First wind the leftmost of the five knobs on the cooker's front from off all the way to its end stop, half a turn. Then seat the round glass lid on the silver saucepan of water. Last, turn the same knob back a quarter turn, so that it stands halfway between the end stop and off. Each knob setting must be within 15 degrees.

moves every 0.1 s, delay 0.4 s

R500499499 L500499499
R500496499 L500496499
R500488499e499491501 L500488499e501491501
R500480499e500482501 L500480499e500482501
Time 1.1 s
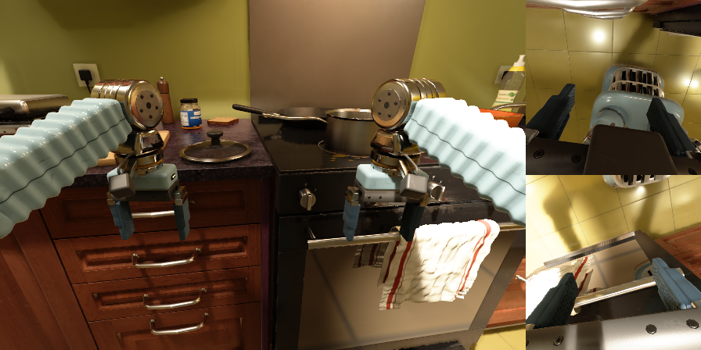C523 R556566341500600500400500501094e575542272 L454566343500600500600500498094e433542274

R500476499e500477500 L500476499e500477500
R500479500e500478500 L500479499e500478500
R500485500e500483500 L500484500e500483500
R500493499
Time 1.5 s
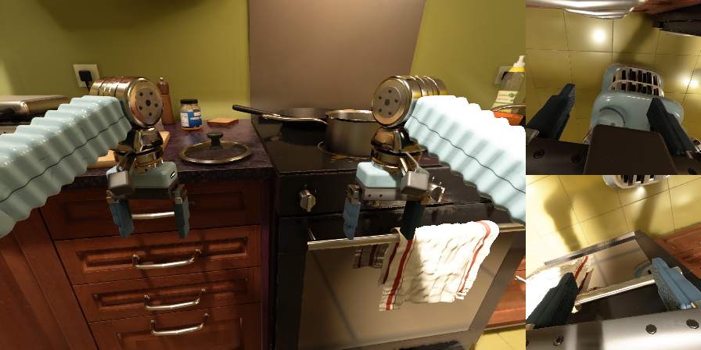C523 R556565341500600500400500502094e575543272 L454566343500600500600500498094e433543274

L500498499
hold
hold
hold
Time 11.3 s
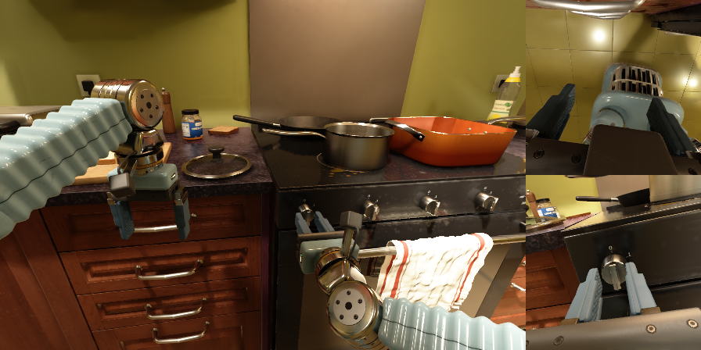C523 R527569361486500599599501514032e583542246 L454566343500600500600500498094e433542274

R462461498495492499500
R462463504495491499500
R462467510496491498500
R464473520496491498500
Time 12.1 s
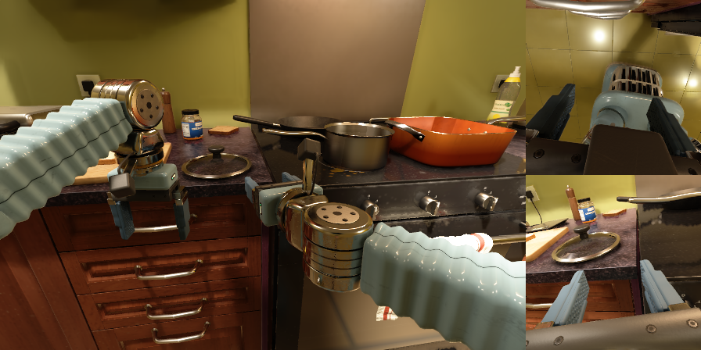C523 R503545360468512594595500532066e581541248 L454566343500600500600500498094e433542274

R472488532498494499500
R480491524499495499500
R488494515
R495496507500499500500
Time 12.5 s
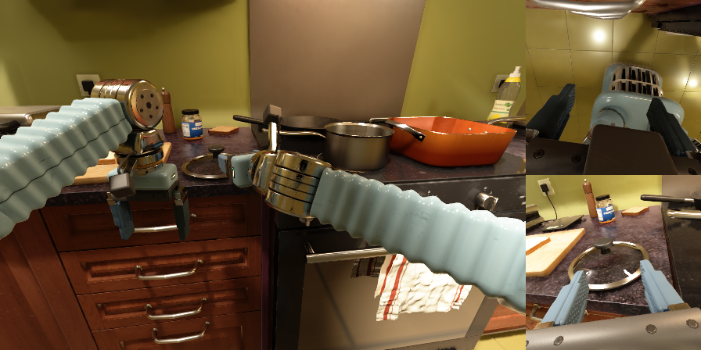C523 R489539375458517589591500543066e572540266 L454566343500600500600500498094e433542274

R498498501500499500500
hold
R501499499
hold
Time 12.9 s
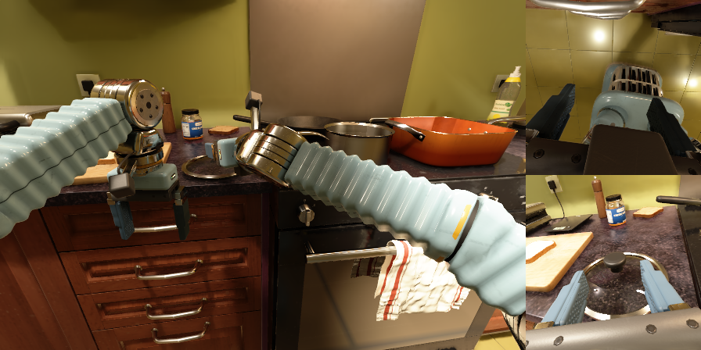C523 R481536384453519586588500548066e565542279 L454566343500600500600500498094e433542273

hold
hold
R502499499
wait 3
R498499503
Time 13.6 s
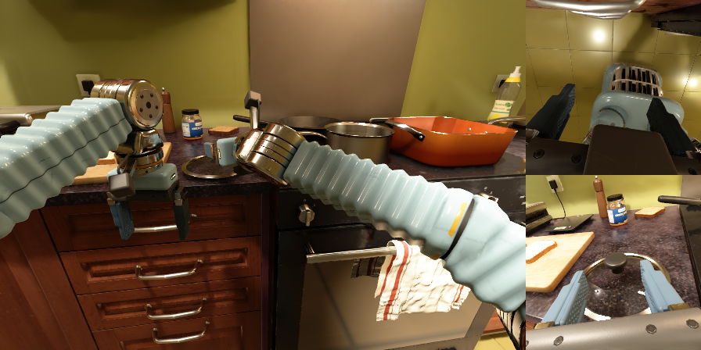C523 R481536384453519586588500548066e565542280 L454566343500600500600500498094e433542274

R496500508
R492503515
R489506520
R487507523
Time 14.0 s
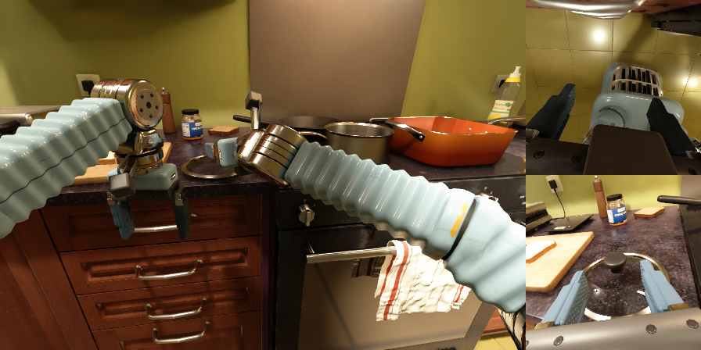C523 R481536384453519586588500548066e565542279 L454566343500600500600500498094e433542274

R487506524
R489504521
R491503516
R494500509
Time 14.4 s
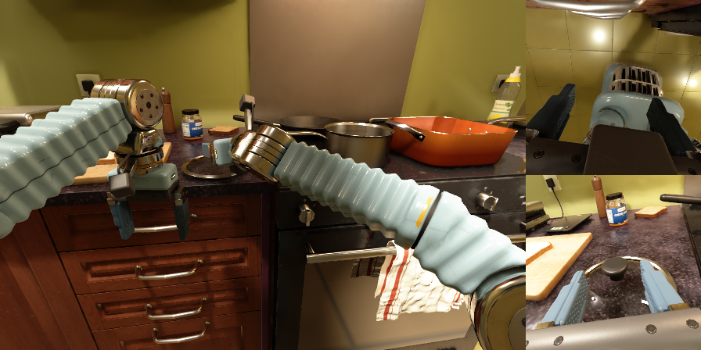C523 R477538391453519586588500548066e562544285 L454566343500600500600500498094e433542273

R497499504
R500498501
hold
hold
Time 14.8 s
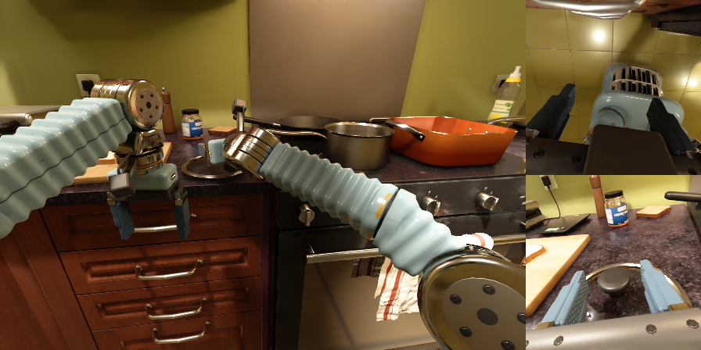C523 R473540399453519586588500548066e556548293 L454566343500600500600500498094e433542273

R500499499500500500460
R500499499500500500460
R500498499500500500460
R501498499500500500460
R501498499500500500490
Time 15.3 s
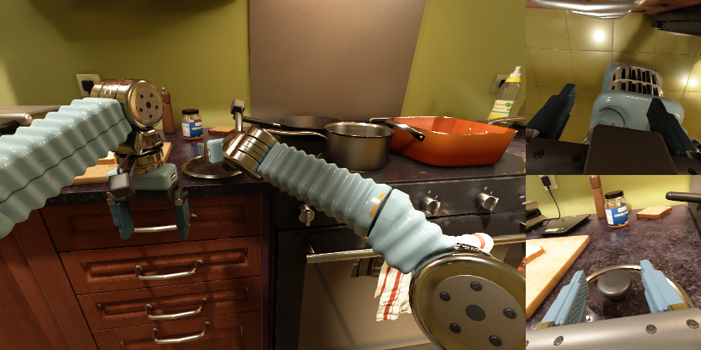C523 R472540400453519586588500548066e555549294 L454566343500600500600500498094e433542273

R501498499500500500490
R501497499500500500490
R501494498
R501489496
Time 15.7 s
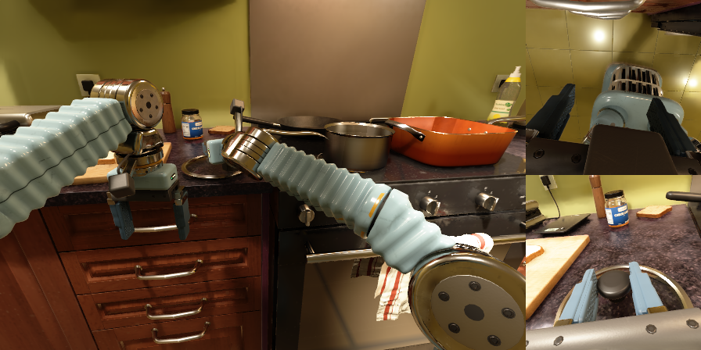C523 R472541400453519586588500548040e555549295 L454566343500600500600500498094e433542273

R502478491501501501500
R502467487
R503456482501502500500
R505453480500502500500
R511456482500503500500
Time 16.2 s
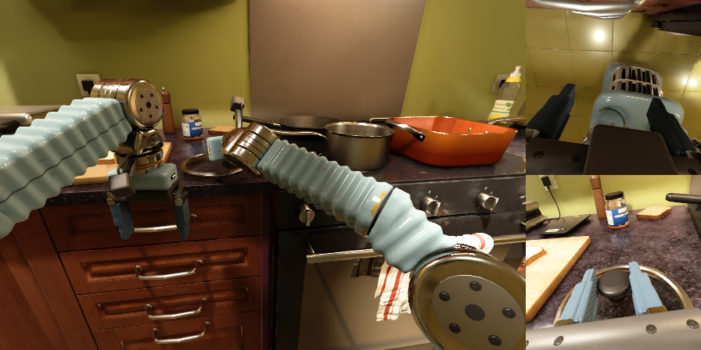C523 R472538399453520586588500548040e555549295 L454566343500600500600500498094e433542273

R521463488500506501500
R534473497501509501500
R546482504501511500500
R556490509501513500500
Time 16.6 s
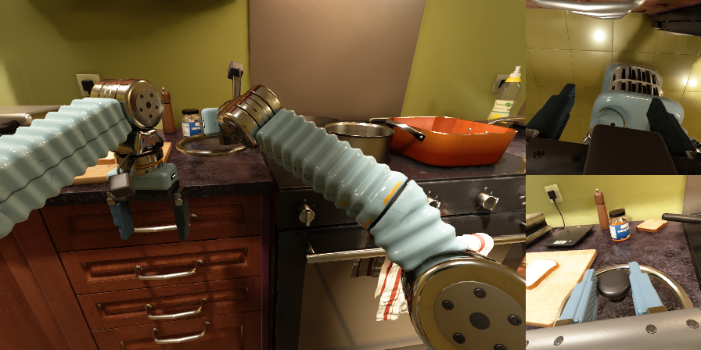C523 R474522393455520587589500546040e552548293 L454566343500600500600500498094e433542273

R559494510500514500500
R560497511500515500500
R560498512500514500500
R560499512500514500500
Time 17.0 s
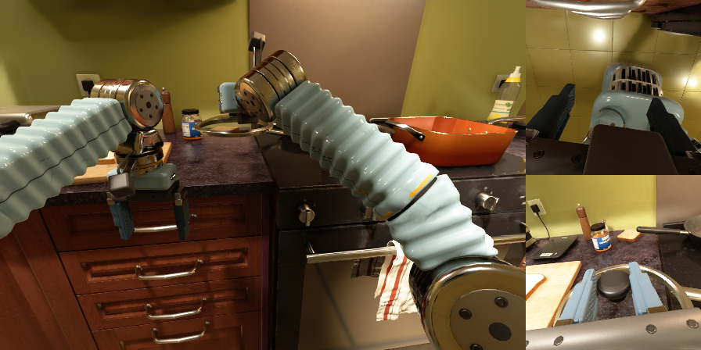C523 R489512392467519592594500534040e553546290 L454566343500600500600500498094e433542273

R560499511500514500500
R556499509501514500500
R550498508501512500500
R538498506500509500500
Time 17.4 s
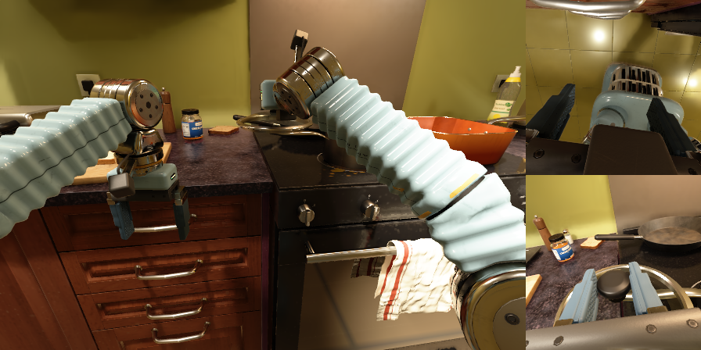C523 R513512397486519597599500514040e560545287 L454566343500600500600500498094e433542273

R524498503500506500500
R511498501
hold
R500498499
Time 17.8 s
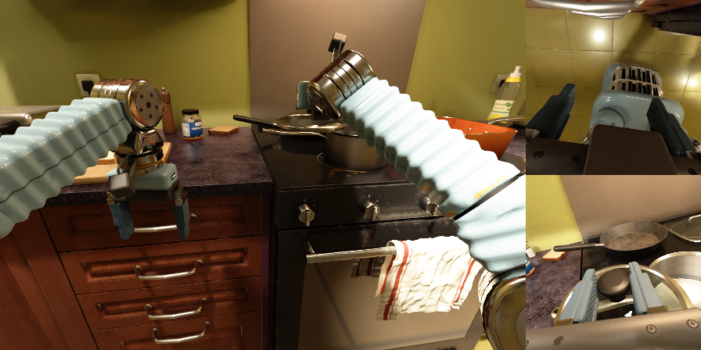C523 R535512402504519598600500496040e565544285 L454566343500600500600500498094e433542273

hold
hold
hold
hold
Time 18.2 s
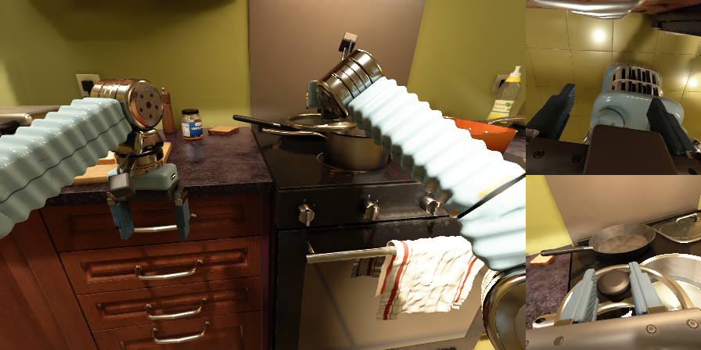C523 R539512402507519598600500493040e566545285 L454566343500600500600500498094e433542273

R499497498
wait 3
R507499501
R514499504
R526500509
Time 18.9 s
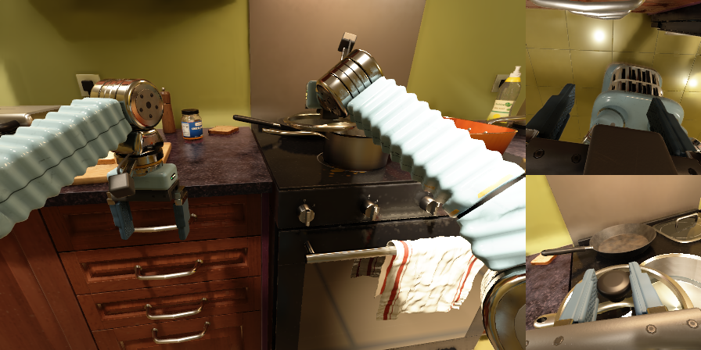C523 R539512402507519598600500493040e566545285 L454566343500600500600500498094e433542273

R534501513
R540502515
R540502514501501500500
R538502513
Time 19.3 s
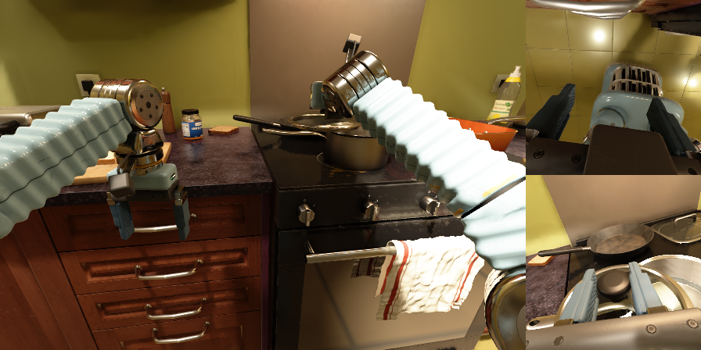C523 R543513404507519598600500493040e567545285 L454566343500600500600500498094e433542273

R533502511
R523503508
R514505505
R505506502500500500500
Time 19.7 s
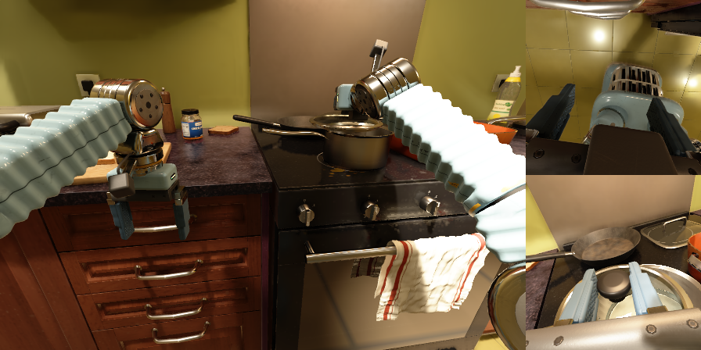C523 R558514410508519598600500492040e571547288 L454566343500600500600500498094e433542273

R502507500
R500505499
R500502499
R500501499
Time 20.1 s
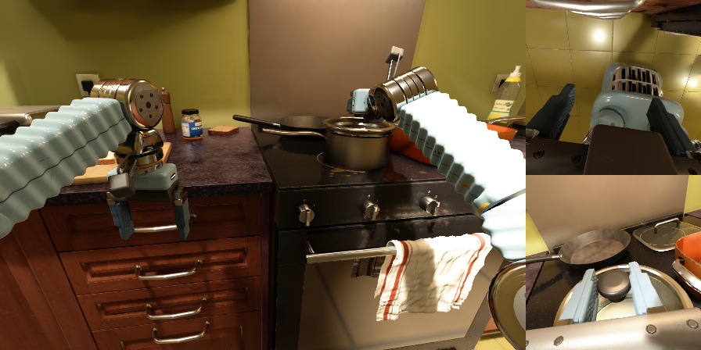C523 R567517414508518598600500492040e574549290 L454566342500600500600500498094e433542273

hold
hold
R500498499
hold
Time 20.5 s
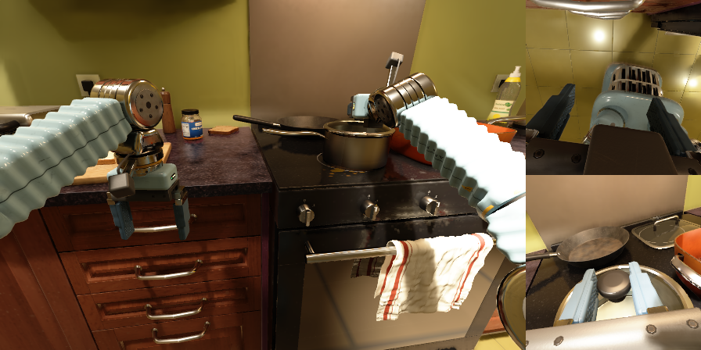C523 R567519414508519598600500492040e576549288 L454566343500600500600500498094e433542273

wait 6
R500498499500500500522
hold
hold
hold
hold
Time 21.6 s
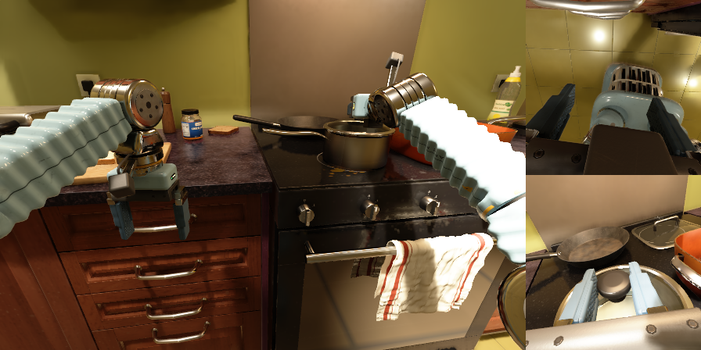C523 R567519414508519598600500492041e576548288 L454566343500600500600500498094e433542273

R500499496
R499499492
R499496482
R497492471
R496489459
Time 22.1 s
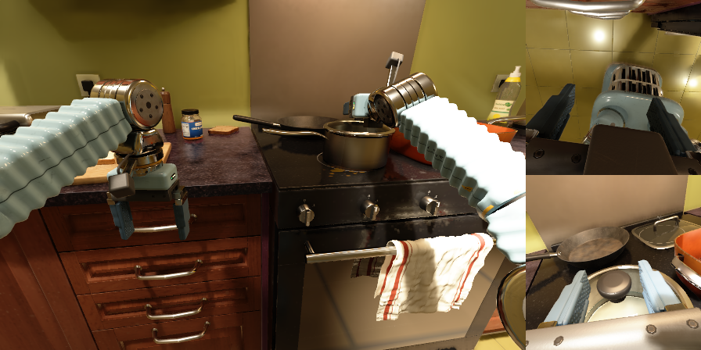C523 R567519414508519598600500492062e576549288 L454566343500600500600500498094e433542273

R494490452500500500468
R491498452500499500500
R486509456501497500500
R480520461503496500500
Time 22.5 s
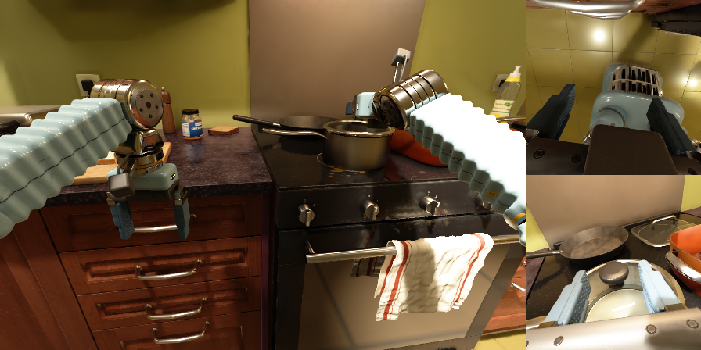C523 R567517405508518598600500492062e577546281 L454566343500600500600500498094e433542273

R476527464504495501500
R474531465504494501500
R473533465503494500500
R472533466503494500500
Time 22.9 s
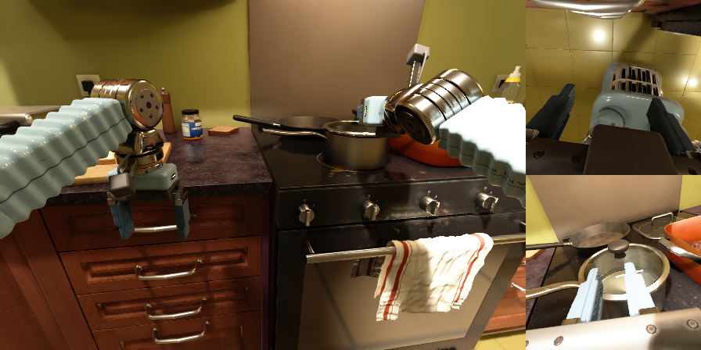C523 R562519387506516598600500494030e580541261 L454566343500600500600500498094e433542274

R473533467504495500500
R473535469504495500500
R473537473503495500500
R474540478503496501500
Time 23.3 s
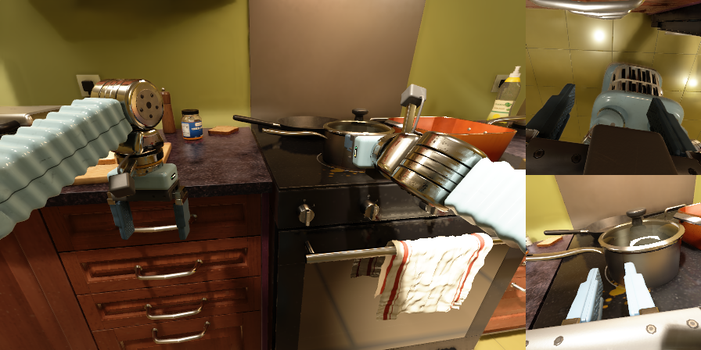C523 R551532373498510599600500502030e580541242 L454566343500600500600500498094e433542274

R474542483503496501500
R474542488503497500500
R476539492502497500500
R481532499502498501500
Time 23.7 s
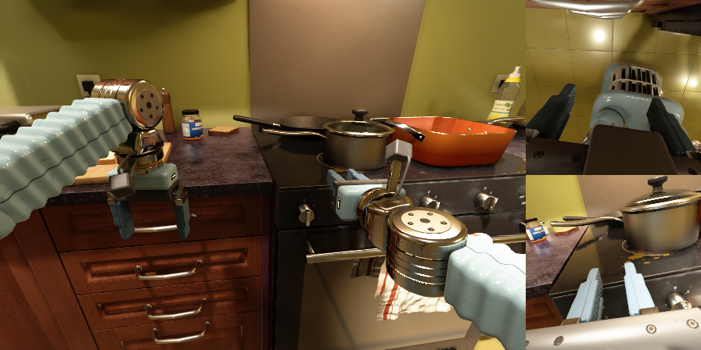C523 R541547361491505600600500509030e577542229 L454566343500600500600500498094e433542274

R487522507
R492514513501499500500
R496506515
R498501513
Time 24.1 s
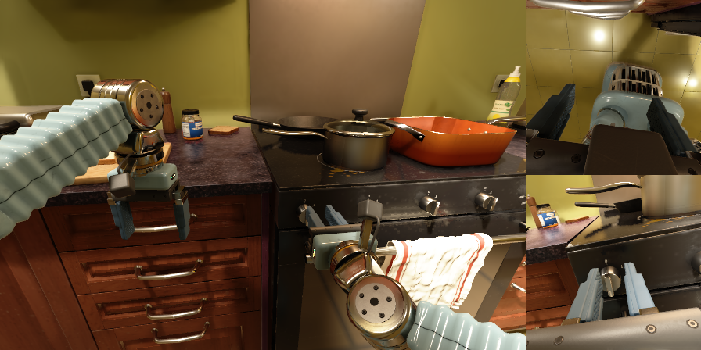C523 R530564356487501599599500513030e581543233 L454566343500600500600500498094e433542274

R499499508
R500498504
R500498501
hold
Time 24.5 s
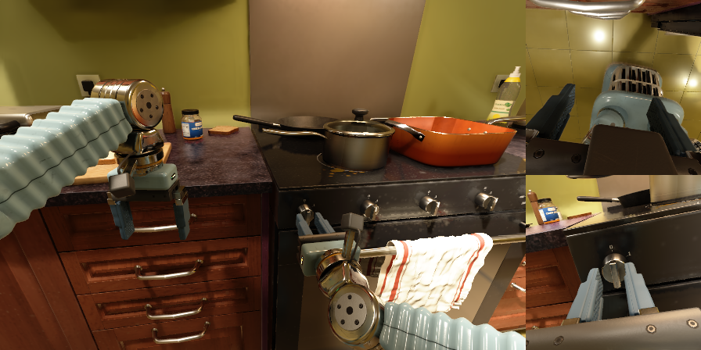C523 R527569362486500599599500514030e581541243 L454566343500600500600500498094e433542274

R500499499500500500470
hold
hold
R500498499
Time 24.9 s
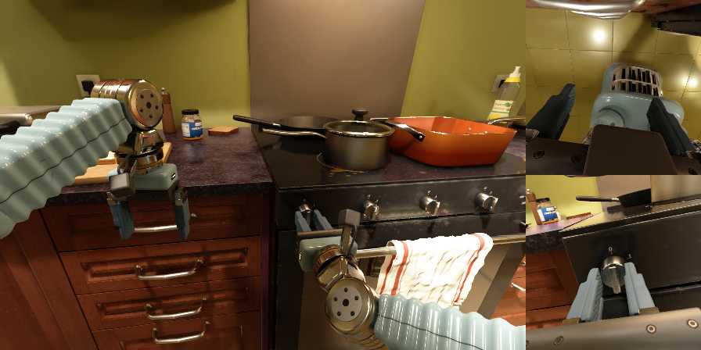C523 R527569364486500599599500514030e581541246 L454566343500600500600500498094e433542274

hold
hold
R499498499501500491500
R499498499503500480500
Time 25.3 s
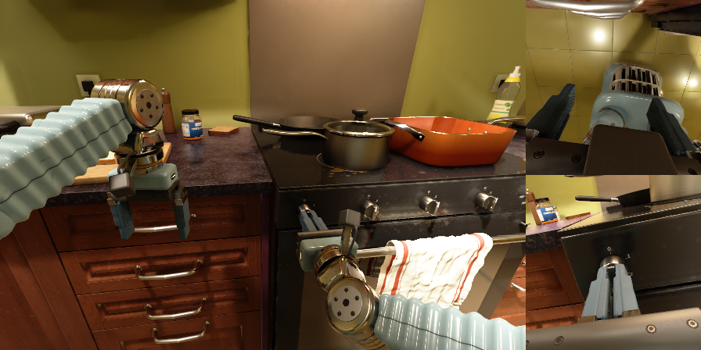C523 R528570364486500599599500514009e581541246 L454566343500600500600500498094e433542274

R499498499505500466500
R499498499506500455500
R499498499507500449500
R499498499508500446500
R499498499508500446500
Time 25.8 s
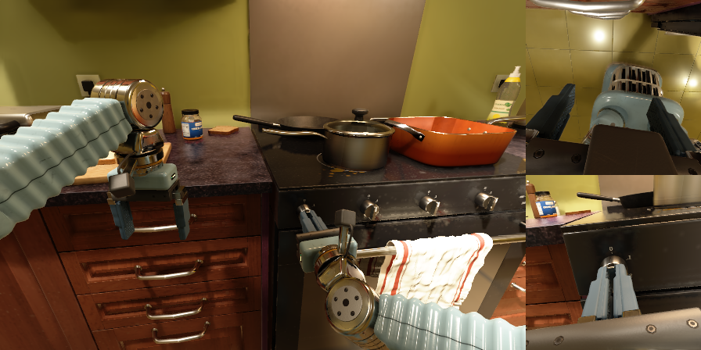C523 R528570364486500599598487513009e581541246 L454566343500600500600500498094e433542274

R500497499508500448500
R500497499507500455500
R500497499505500464500
R500497499504500477500
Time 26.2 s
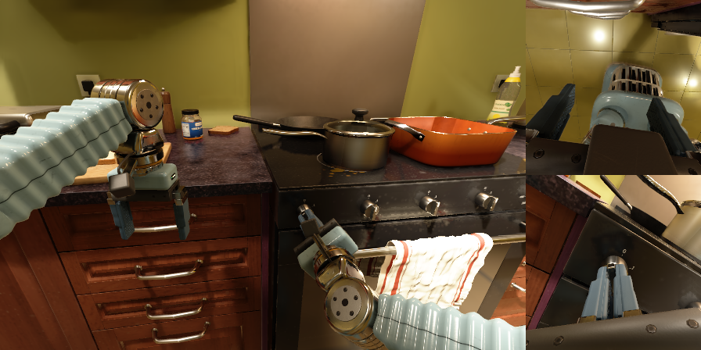C523 R527570364486500599568427509009e580540246 L454566343500600500600500498094e433542274

R500497499502499487531
hold
R500497499501500498500
hold
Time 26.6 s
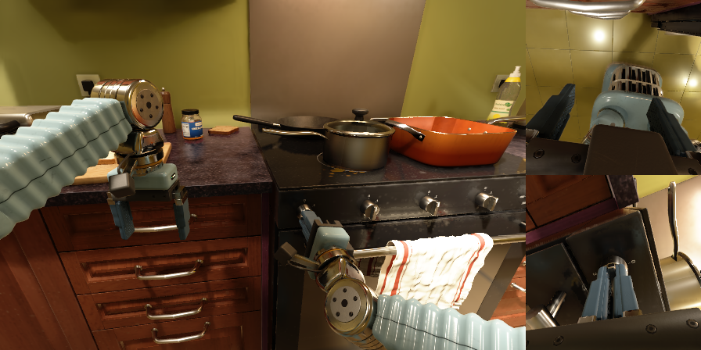C523 R527570364487500599511401502009e579540245 L454566343500600500600500498094e433542274

hold
hold
R500499498
R501499495
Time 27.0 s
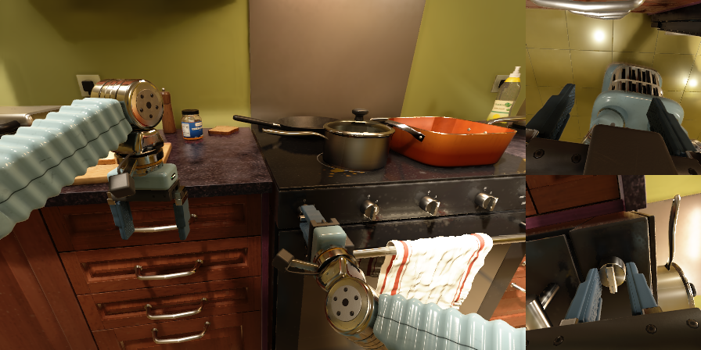C523 R527569364486500599499400500040e579540245 L454566343500600500600500498094e433542274

R501498491
R502496483
R503495475
R505494468
R505494468
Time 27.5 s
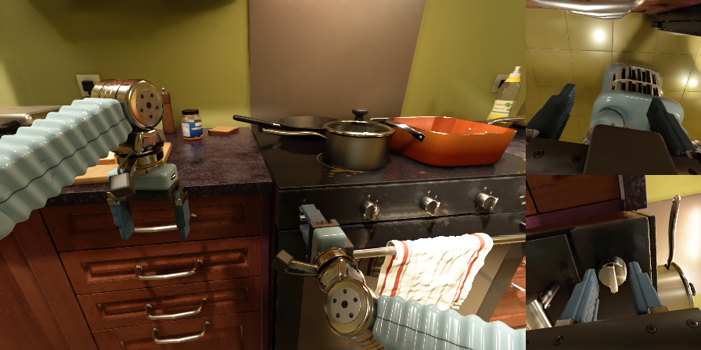C523 R527570363486500599499400499040e579540244 L454566343500600500600500498094e433542274

R504494474
R502496483e496506476
hold
R500498497
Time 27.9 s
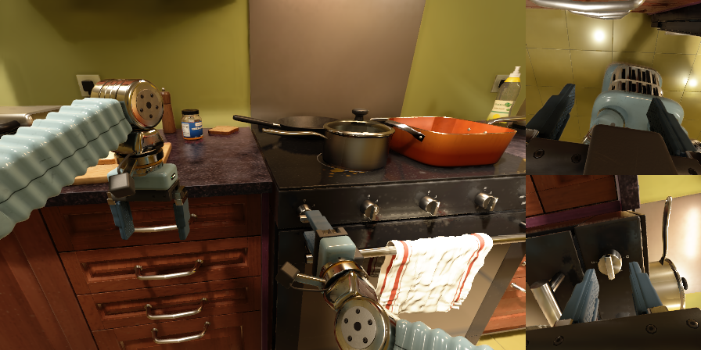C523 R529568354486499599499400499040e579542233 L454566343500600500600500498094e433542274

hold
hold
hold
hold
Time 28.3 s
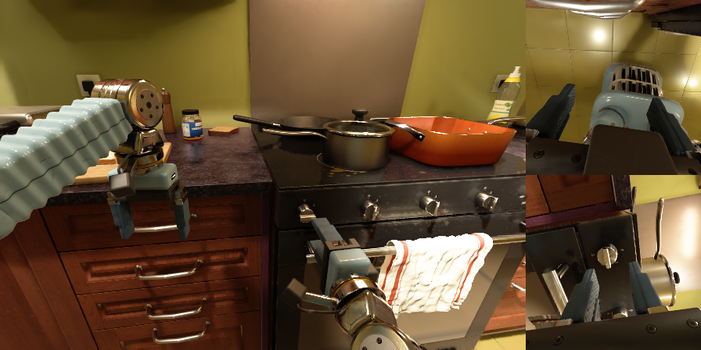C523 R530567346486500599499400499040e578544223 L454566343500600500600500498094e433542274

hold
hold
hold
hold
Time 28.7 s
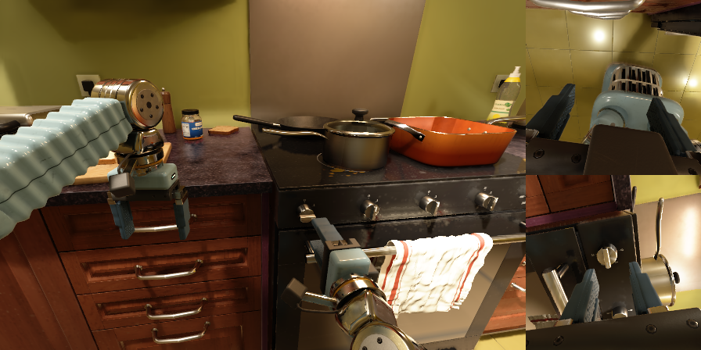C523 R530567346487500599499400500040e578544223 L454566343500600500600500498094e433542274

hold
hold
hold
hold
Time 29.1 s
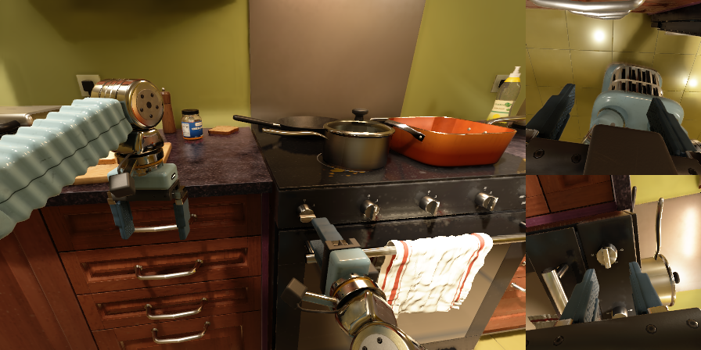C523 R530567346487500599499400499040e578544223 L454566343500600500600500498094e433542274

done
